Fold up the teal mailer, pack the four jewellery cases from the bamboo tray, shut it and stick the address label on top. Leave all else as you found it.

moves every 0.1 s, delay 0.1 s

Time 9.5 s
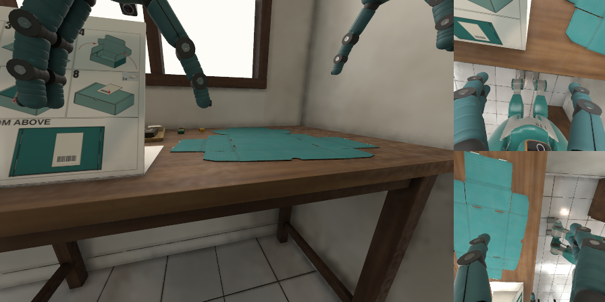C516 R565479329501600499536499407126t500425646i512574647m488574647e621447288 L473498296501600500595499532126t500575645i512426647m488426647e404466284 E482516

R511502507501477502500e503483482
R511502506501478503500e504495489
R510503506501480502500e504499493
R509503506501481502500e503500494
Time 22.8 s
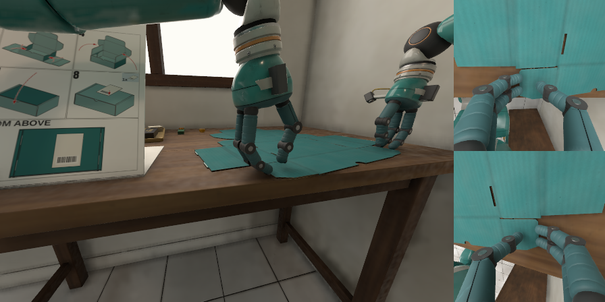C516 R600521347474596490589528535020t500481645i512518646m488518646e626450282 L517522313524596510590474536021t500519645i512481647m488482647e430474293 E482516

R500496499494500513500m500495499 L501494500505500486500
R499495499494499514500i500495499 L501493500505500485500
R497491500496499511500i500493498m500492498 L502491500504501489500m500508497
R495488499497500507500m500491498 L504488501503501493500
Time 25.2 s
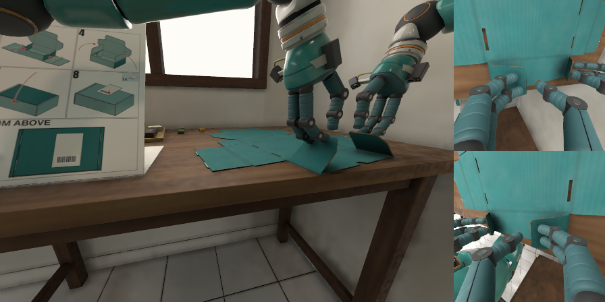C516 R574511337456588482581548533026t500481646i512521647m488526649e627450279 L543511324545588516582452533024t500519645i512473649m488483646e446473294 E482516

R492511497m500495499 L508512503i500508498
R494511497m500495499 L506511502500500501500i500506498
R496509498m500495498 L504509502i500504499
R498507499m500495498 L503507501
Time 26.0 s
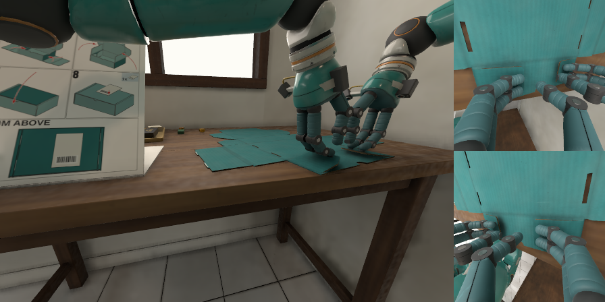C516 R570518335456588482582547533020t500481646i512518646m488518646e626450281 L547518325543589516582454533019t500519645i512484646m488483646e451476293 E482516

Rm500501500 Li500498500
R499502500 L500502501
L500503502
R504493502 L495495500i500498501
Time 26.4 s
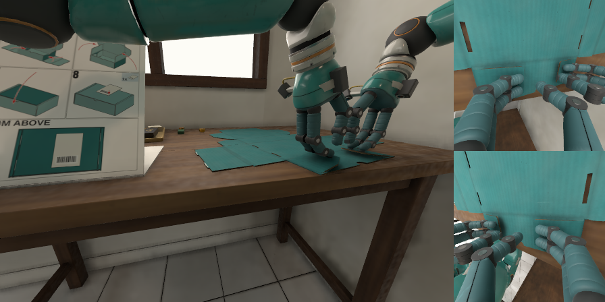C516 R570518335456588482582547533020t500481646i512518646m488518646e626450281 L547518325543589516582454533020t500519645i512483646m488482646e451476293 E482516

R511482505i500501501 L488483497500500499500
R519475508500500501500 L481475493501500498500i500499501
R524475510499500502500 L476475491501500498500
R530481513 L469480489
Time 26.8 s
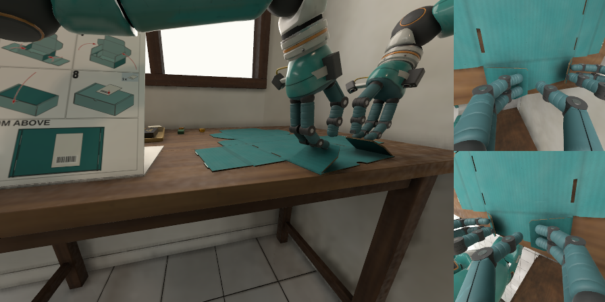C516 R574512337456588482581548533020t500481646i512518647m488518646e627450279 L543512324545588517582452532021t500519645i512481647m488482646e446473294 E482516

R533486516 L465485488i500501499
R526487524502500499500 L465486500500500501500
R514485534504500498500 L467485515500500503500
R504489543506501496500 L467490528501500506500
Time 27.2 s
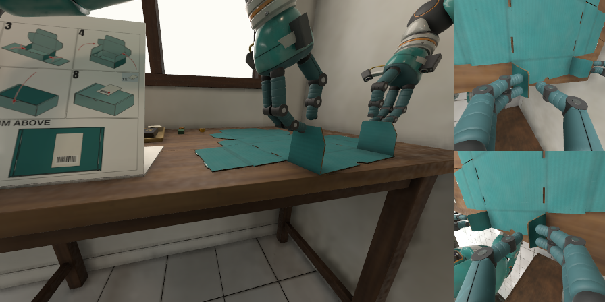C516 R587504344455587483581548533021t500481646i512518647m488518646e626449282 L528504321545587518581451532021t500519645i512482646m488482646e431471293 E482516

R500496549507501495500 L467496536502499507500
R497501552508501495500e476495536 L468502540502499508500
R494505551508501495500 L470506541502499509500
R493507550509501495500 L471509541503499510500
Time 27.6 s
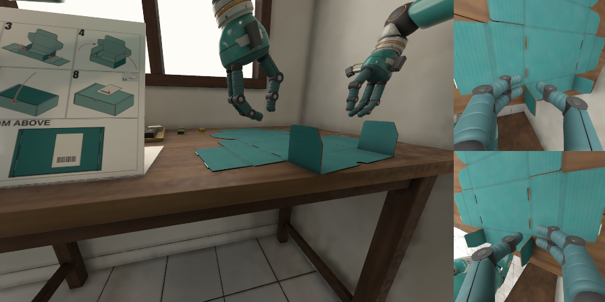C516 R588502365460591491584540536021t500481646i512518647m488518646e617448296 L514502335536591520585459532020t500519645i512482646m488482646e427467293 E482516

R494513549508501495500 L472511540504499510500
R494515547508501495500 L473514538503499510500
R494518543508501496500 L475516534503499509500
R495519533507501497500 L480517526503500507500
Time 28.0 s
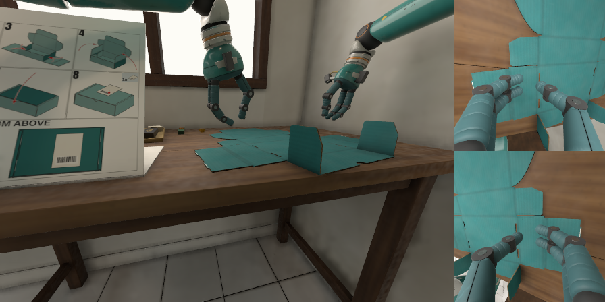C516 R585506386466594502587530539021t500481646i512518647m488518646e604449311 L501507352522595524590471532020t500519645i512482646m488482646e430465293 E482516

R496518523505501497500 L486517518502500504500
R498511512 L492512509
R499504504 L498505503501500501500
hold
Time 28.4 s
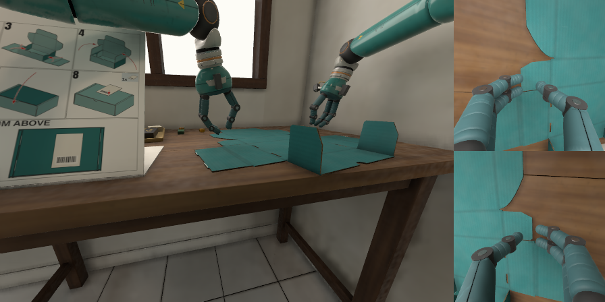C516 R584513397470595509588524540021t500481646i512518647m488518646e596454317 L494514361516595526592476531020t500519645i512482646m488482646e432467293 E482516

hold
hold
Le498489499
Le499478499
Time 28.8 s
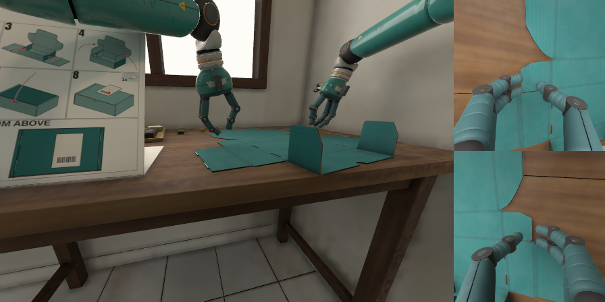C516 R584513397470595510588523540021t500481646i512518647m488518646e596454317 L494514361515595527592477531020t500519645i512482646m488482646e432467293 E482516

R500500500 Le501471498
Le504471498
Re500500499 Le505473496
L499501500e508474497
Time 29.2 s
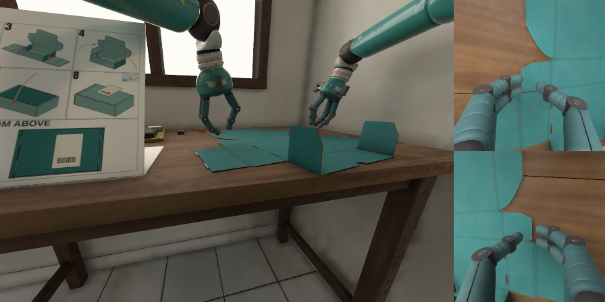C516 R584513397470595510588523540021t500481646i512518647m488518646e596454317 L494514361515595527592477531020t500519645i512482646m488482646e432456293 E482516

L499500500500499500500e509475496
Le511477496
Le512477494
Le515478494
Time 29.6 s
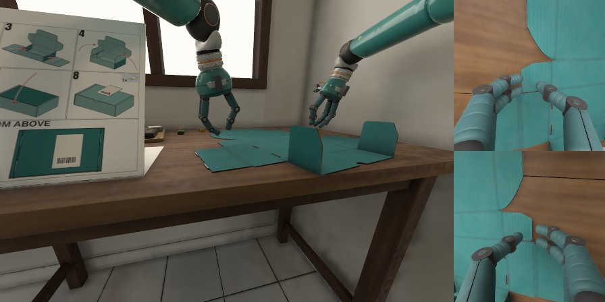C516 R584513397470595510588523540021t500481646i512518647m488518646e596454317 L494514361515595527592477532020t500519645i512482646m488482646e436445291 E482516

Le516480494
Le516483494
L499500500e517484494
Le518486494
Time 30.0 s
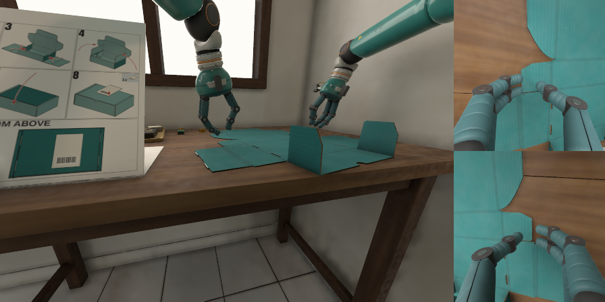C516 R584513397470595510588523540021t500481646i512518647m488518646e596454317 L494514361515595527592477531020t500519645i512482646m488482646e443436288 E482516

Le518488494
Le519489493
L500499500
hold
